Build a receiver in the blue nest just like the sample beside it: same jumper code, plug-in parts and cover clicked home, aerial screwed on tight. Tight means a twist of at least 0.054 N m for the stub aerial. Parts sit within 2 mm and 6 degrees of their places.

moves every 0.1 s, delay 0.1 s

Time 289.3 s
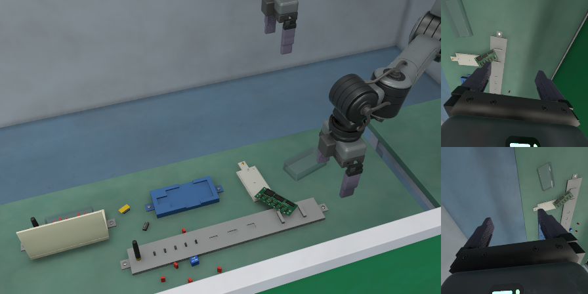C545 R538664509500600500532500405094e582639583 L563689414500600500532500405094e623641478

hold
B501499502
B503497507
B507493513
B511489520
B514486527
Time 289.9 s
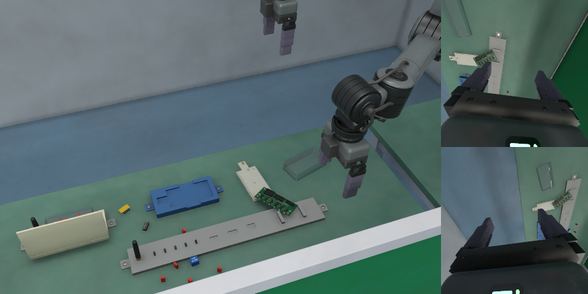C545 R537664508500600500535500406094e579639583 L564689413500600500535500406094e623641479

B517483534
B520480540
B523478545
B527475551
B530472556
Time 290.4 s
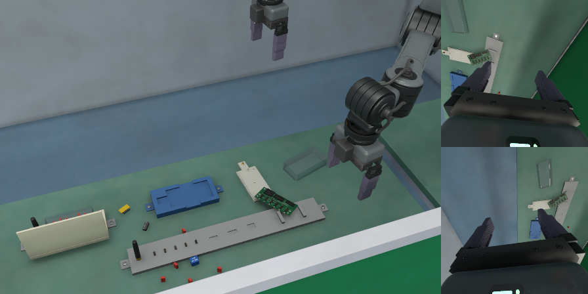C545 R530664502500600500547500412094e562639581 L570689411500600500547500412094e619641485

B532470561
B534468565
B536467569
B538465573
B541463576
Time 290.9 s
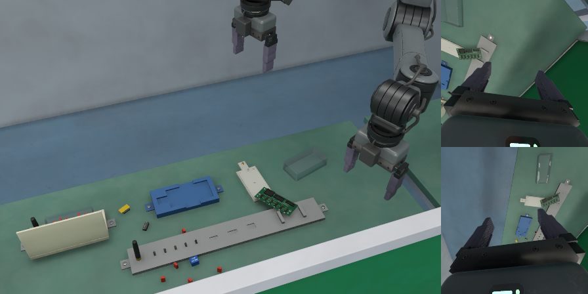C545 R520664487500600500569500427094e533639573 L582689410500600500569500427094e611641493

B542462578
B543462580
B544461582
B544460583
B544460583
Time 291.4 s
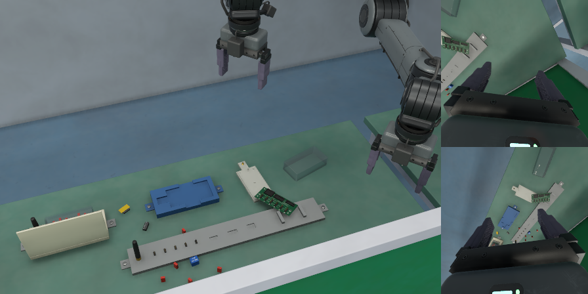C545 R514664467500600500588500452094e500639553 L596689413500600500588500452094e599641500

B544461583
B544461582
B543462580
B542462578
B540463576
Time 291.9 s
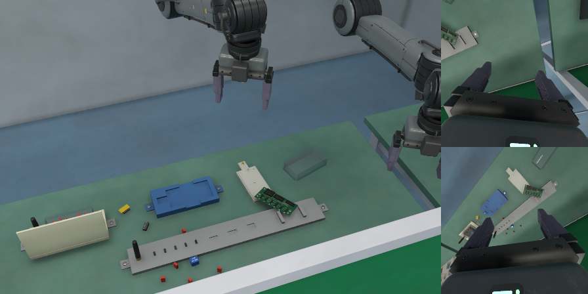C545 R514664445500600500598500481094e473639523 L609689420500600500598500481094e584641504

B539465573
B537467570
B535468566
B532470562
B529472557
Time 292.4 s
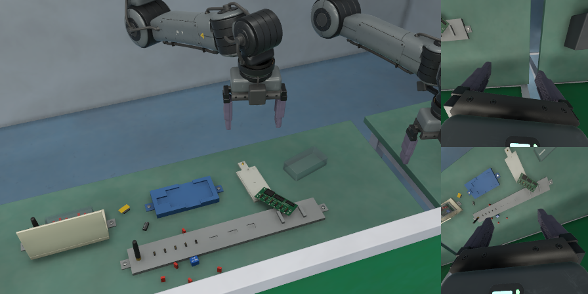C545 R519664427500600500600500509094e459639490 L618689428500600500600500509094e571641503

B527475551
B524477546
B521480540
B517483534
B514486528
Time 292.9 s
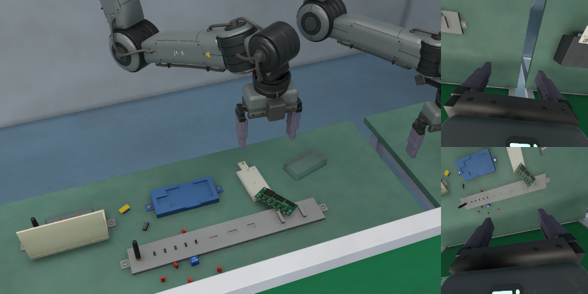C545 R525664416500600500596500526094e455639466 L622689435500600500596500526094e562641500

B511489522
B507492515
B504496508
hold
hold
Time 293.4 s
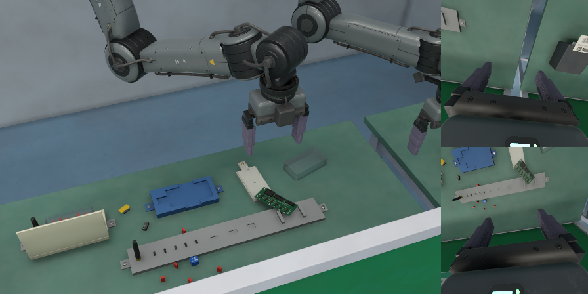C545 R528664413500600500595500532094e455639457 L623689438500600500595500532094e559641499

hold
hold
hold
hold
R500505500e500505500 L500505500e500505500
R500513500e500513500 L500513500e500513500
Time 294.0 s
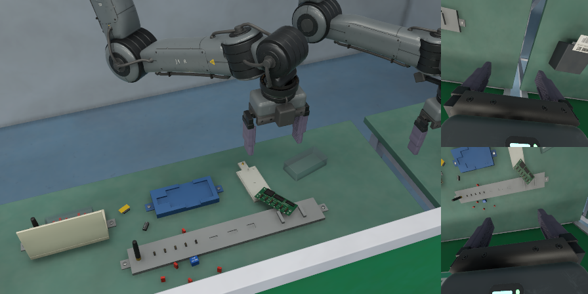C545 R528664413500600500595500532094e455639457 L624689438500600500595500532094e559641499

R500520500e500519500 L500520501e500519500
R500522500e500521500 L500522500e500521500
R500520500e500521500 L500520500e500521500
R500514500e500517500 L500514500e499517499
R500506500e500508499 L500507500e499509499
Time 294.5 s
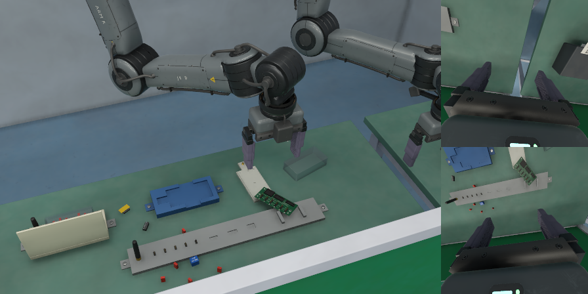C545 R528675413500600500595500532094e455649457 L624700438500600500595500532094e559651499

L500501499
hold
hold
hold
L494503501500499500472
L486505501500497501500
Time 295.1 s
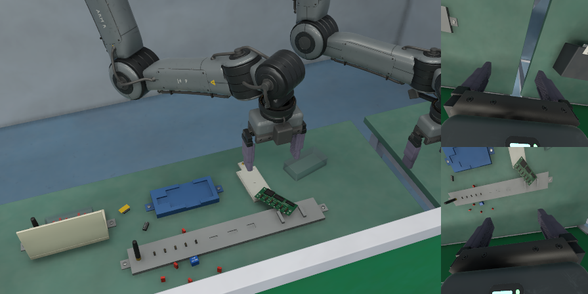C545 R528676413500600500595500532094e455651457 L624701438500600500595500532094e559653498

L472510501500494502500
L461513500499492502500
L452516501499490502500
L446518502499489503500
L444518502499489503500
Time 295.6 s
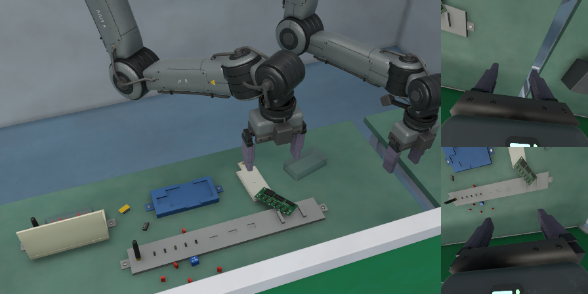C545 R528676413500600500595500532094e455651457 L610706438498600499591502542066e549654506

L445517501498489503500
L445518501498489503500
L444518501498489503500
L445518501498489502500
L445518501498489502500
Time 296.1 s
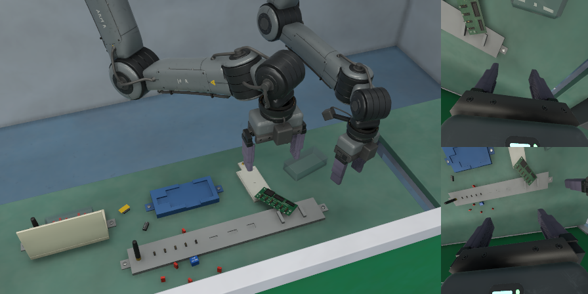C545 R528676413500600500595500532094e455651457 L576716439493600495578509562066e539654521

L446519501498490503500
L447520500498490503500
L452520500498490503500
L460519500498491502500
L472517499499493501500
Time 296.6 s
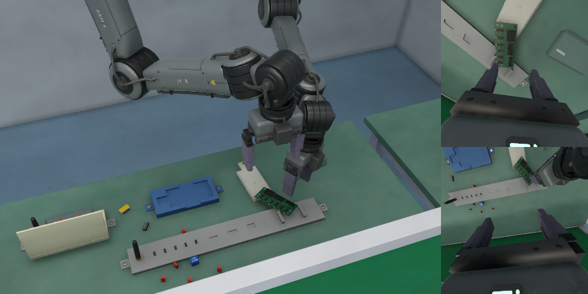C545 R528676413500600500595500532094e455651457 L547727439490599490564514576066e539652532

L483515499499496501500
L492510498
L497506500
hold
hold
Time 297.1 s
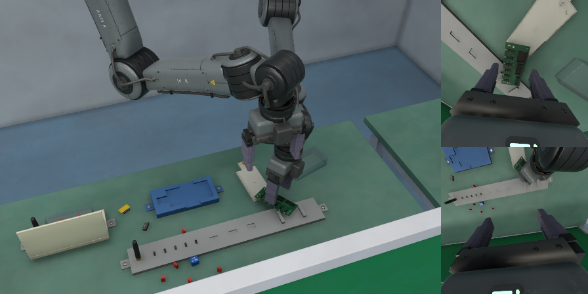C545 R528676413500600500595500532094e455651457 L538734439489599488558516580066e539652532

L500500500
hold
L500501499
L500504498501500500500
L500508497
L499510496501500500500
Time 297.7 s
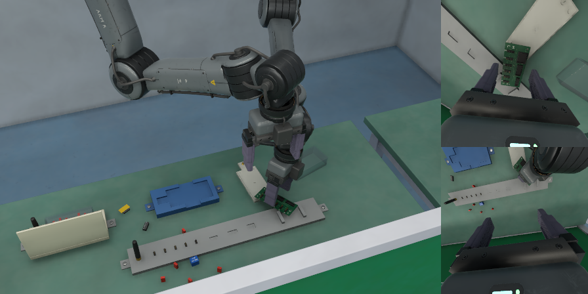C545 R528676413500600500595500532094e455651457 L538736438489599489558515580066e539652531

L499510498
L499507499
L500505500
hold
hold
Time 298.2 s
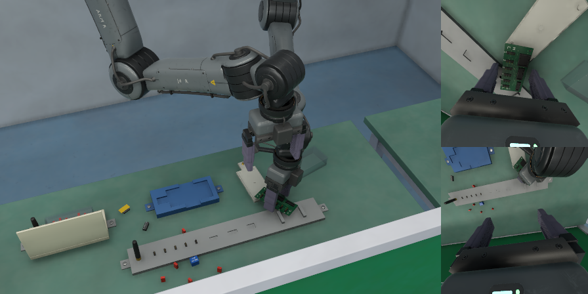C545 R528676413500600500595500532094e455651457 L537740437489599489558515580066e539653528

L500500499500499500480
hold
L499500500500500500500
hold
hold
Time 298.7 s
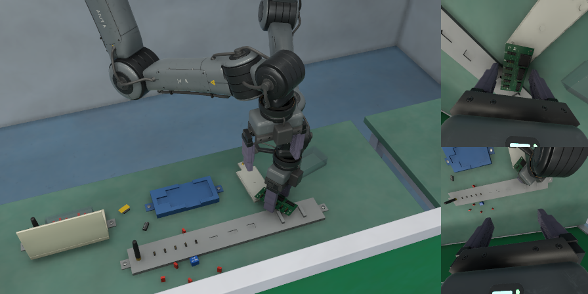C545 R528676413500600500595500532094e455651457 L537740437489599489558515580060e539653528

hold
hold
hold
L501494500500501500496
R500501501500500500482 L502488502500503500500
R500506504 L507485508501510499500
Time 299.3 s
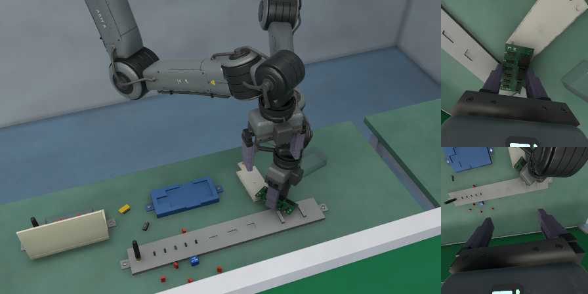C545 R528676413500600500595500532094e455651457 L537738437489599489559515580049e539653528

R499514510500499500500 L514483515501519499500
R498526519 L521483523501530499500
R497537528500499500500 L525484528501538498500
R496544534500498500500 L528485530501541497500
R497547536500498500500 L529486530501542497500
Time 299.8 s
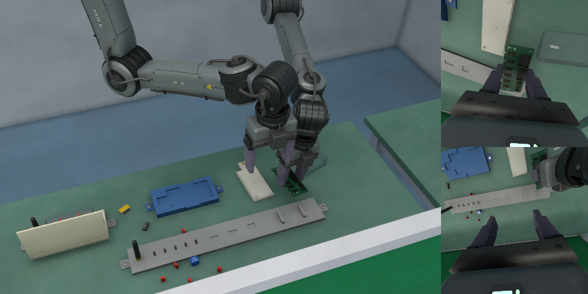C545 R527689423500600500594500534076e449653462 L547729448489599496591512540049e541651536

R496549537500498500500 L530488530501542497500
R496549537500498500500 L530489530500542497500
R496549537500498499500 L530489530499542497500
R497548536500498499500 L529490529499542497500
R497546532500498500500 L526491526499542497500
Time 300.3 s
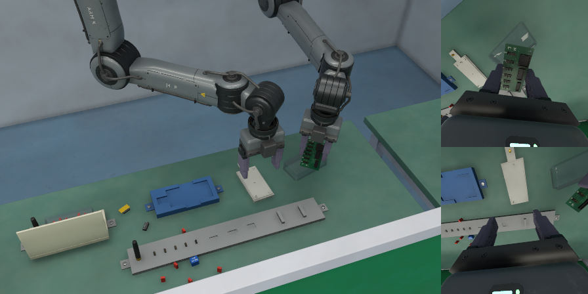C545 R525717444500600500593500538076e440655472 L564722465495600502592505461049e540649542

R497542526500498500500 L523492522498542498500
R498534519 L519494517498541499500
R499524512 L514496514498536499500
R500515505 L510497509499526499500e509498508
R501508501 L506498505499516500500e499498503
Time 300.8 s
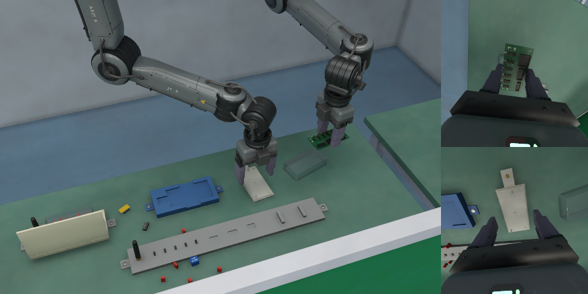C545 R524735455500600500592500540076e440655476 L575718476500600500542500409049e544648547

R499503499 L501500501499507500500e497499501
L501500500500502500500
hold
hold
R500505500500499500500
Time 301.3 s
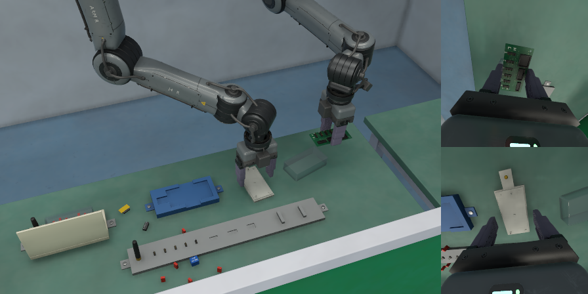C545 R524737455500600500592500540076e440655476 L576718476500600500532500405049e542648547

R500510500
R500511500500499500500
R500510500
R500507500
R500504500
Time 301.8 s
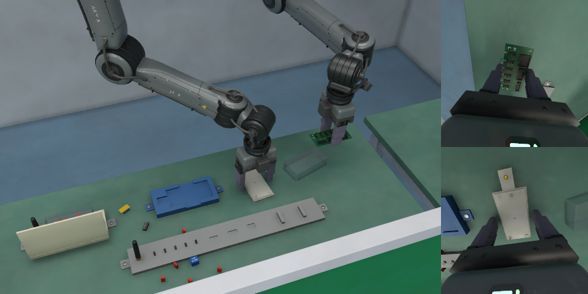C545 R524742455500600500591500541076e442655476 L576718476500600500532500405049e542648547

hold
R500501500
R500500500500500500480
hold
hold
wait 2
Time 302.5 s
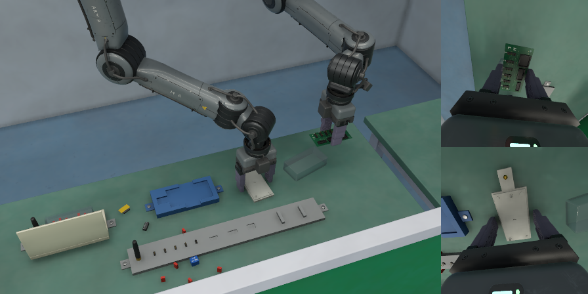C545 R524742455500600500591500541076e442655476 L576718476500600500532500405049e542648547

hold
hold
hold
R499495499500499500496
R496489499500496500500
R486485497500486500500
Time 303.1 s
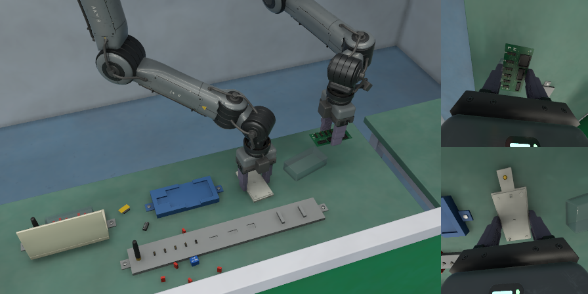C545 R524741455500600500591500541059e442655476 L576718477500600500532500405049e542648547

R476483494500475500500
R464485491500467500500
R457487489500462500500
R453490488500460500500
R453492489500459500500
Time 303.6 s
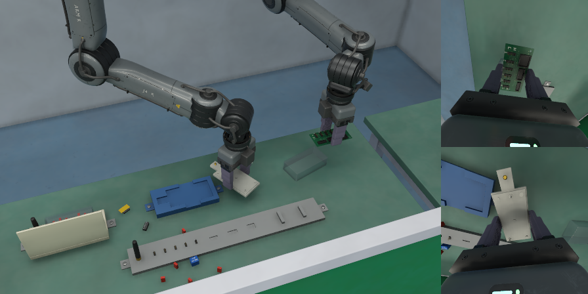C545 R509733451500600499560500580059e424654475 L576718476500600500532500405049e542648547

R454495489500459501500
R456498489500460501500
R463503490501463500500
R471506493501467500500e481493487
R482510496500479501500e487494481
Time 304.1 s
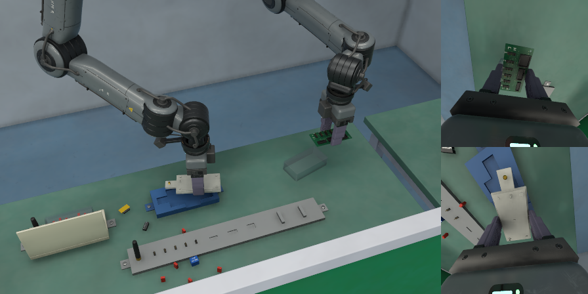C545 R484731445501600500488500599059e406650477 L576718476500600500532500405049e542648547

R492512497500491500500
R499510500500497500500
R500506501500499500500
hold
R500501500
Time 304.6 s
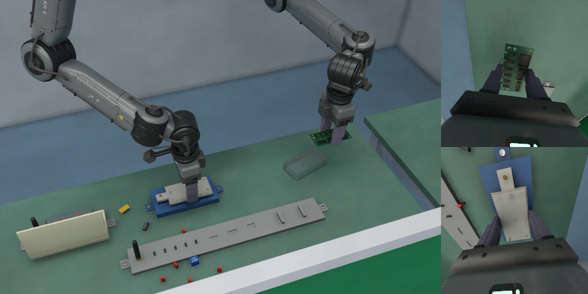C545 R479736444500600500467500594059e403648470 L576718477500600500533500405049e543647548

hold
hold
R500504501
R501507501
R500507500
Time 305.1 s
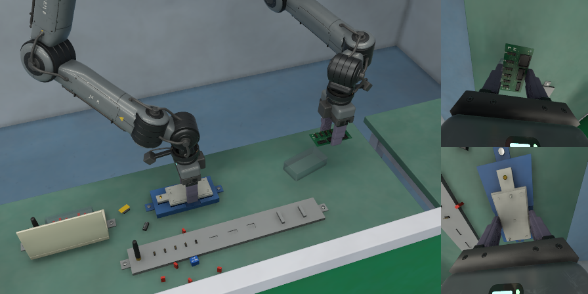C545 R480737444500600500467500594059e403648470 L576718476500600500532500405049e543647548

R500506500
hold
hold
R500501500500500501510
R500501500500500501509
hold
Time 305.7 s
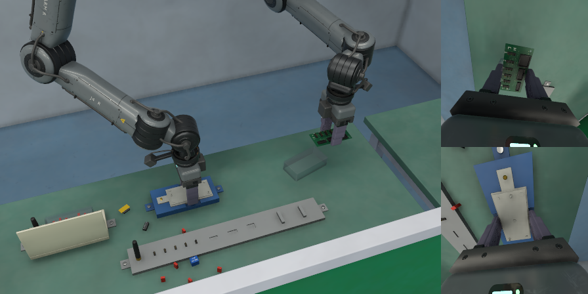C545 R480739444500600500467500594059e403648468 L576718476500600500532500405049e543647548

hold
hold
hold
hold
hold
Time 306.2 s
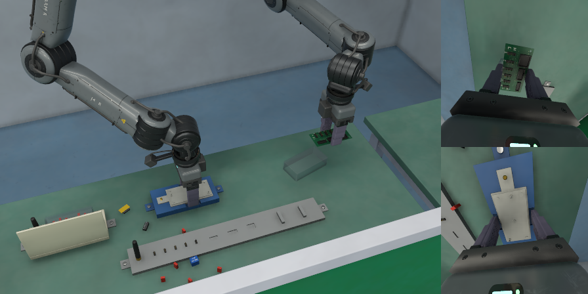C545 R480740444500600500467500594068e403649468 L576718477500600500532500405049e543647548

R500493500
R497486499
R485480497
R470475495
R455473493
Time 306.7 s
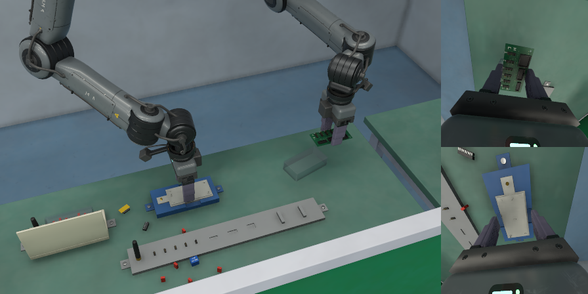C545 R475733443500600500467500594068e401648472 L576718476500600500532500405049e543647548

R447474492
R443476491
R441477490500500500500
R441478490
R440479490e463471499
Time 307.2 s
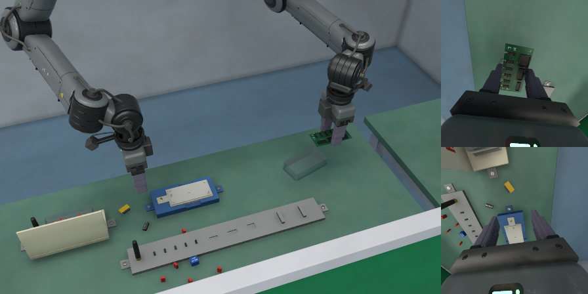C545 R446719438500600500467500594068e388639486 L576718477500600500532500405049e543647548

R441480491e453460488
R443481491e456456490
R451483491
R462487494
R474491496
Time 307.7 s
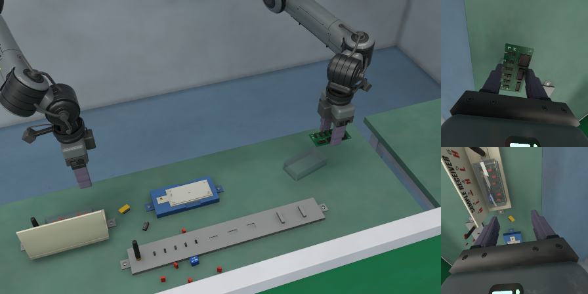C545 R418709433500600500467500594068e366619484 L575718476500600500532500405049e543647548

R484495497
R493498498
hold
hold
hold
B500496500
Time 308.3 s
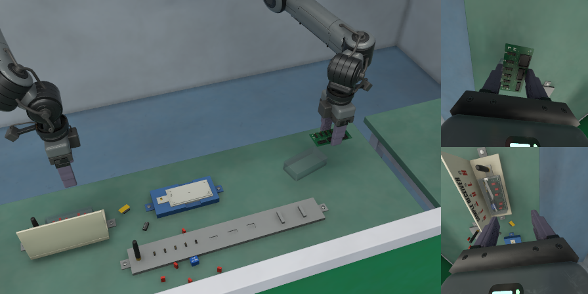C545 R410706432500600500467500594068e362613485 L576718477500600500532500405049e543647548

B499484500
B498468500
L495501499500500500500 B498456500
B498450500
B498452500
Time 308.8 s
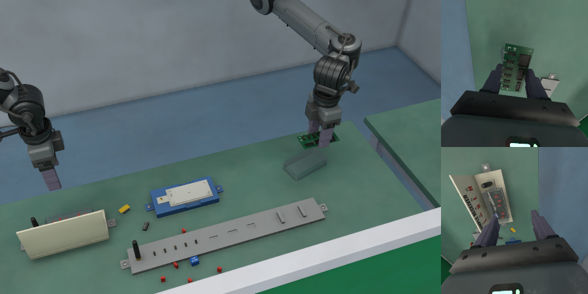C545 R398706429500600500467500594068e351614481 L564718473500600500533500405049e531647545

B498461499
B499475499
L503499501
hold
hold
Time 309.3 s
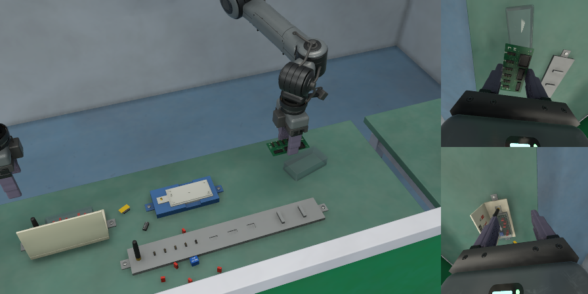C545 R380706423500600500467500595068e333613476 L546718468500600500532500405049e515647540

hold
hold
hold
hold
hold
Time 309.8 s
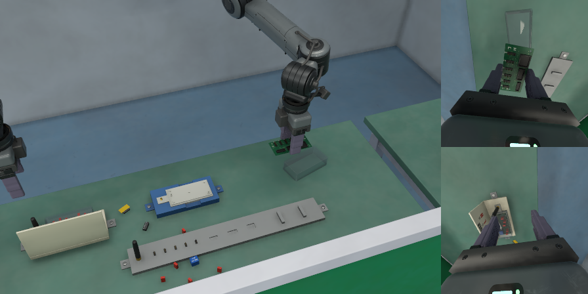C545 R382706424500600500467500595068e334613477 L547718468500600500532500405049e515647540

L494501498
L486502495
L474504490
L462506486
L453507484
